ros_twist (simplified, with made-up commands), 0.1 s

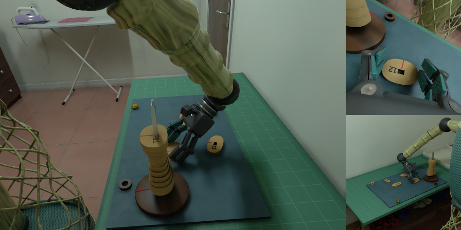R 677 -98 36, -69 -15 -70, -22 98 1, 81. Camera 653 -638 498, 5 84 -54, 99 -9 -5

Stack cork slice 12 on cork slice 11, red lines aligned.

twist: {linear: {x: 0.000, y: 0.000, z: 0.065}, angular: {x: 0.00, y: 0.00, z: 0.00}}
gripper: {position: 0.076}
